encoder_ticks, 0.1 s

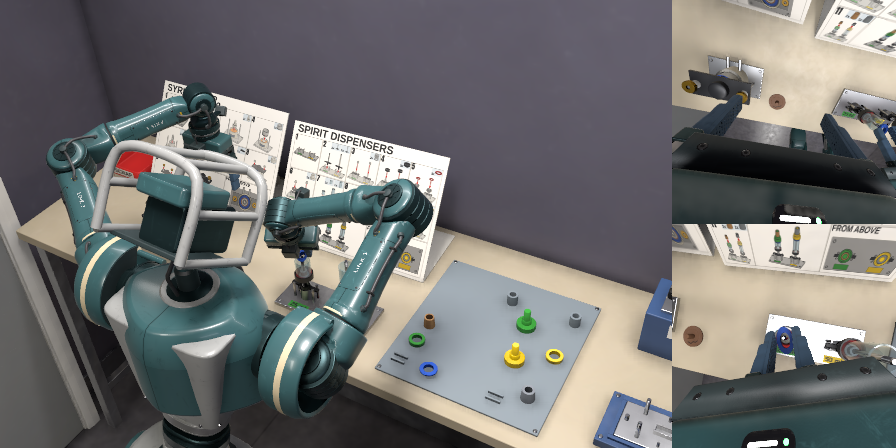R joints 118 7 -110 110 -100 61 86, 423 68 1032, 46 17 -87, 38 -93 2, 22. L joints 122 57 -108 92 -73 99 -147, 467 334 1121, 0 0 -100, 0 -100 0, 110. Torso joints 410. Base. Camera -631 -781 2175, 64 45 -62, 53 -85 -7
3396,2123,791,3304,911,2743,3026,22,3433,2700,823,3093,1218,3173,380,110,410,0,0,2048

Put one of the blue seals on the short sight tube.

3394,2116,776,3306,898,2730,3041,19,3434,2699,824,3092,1218,3174,379,110,410,0,0,2048
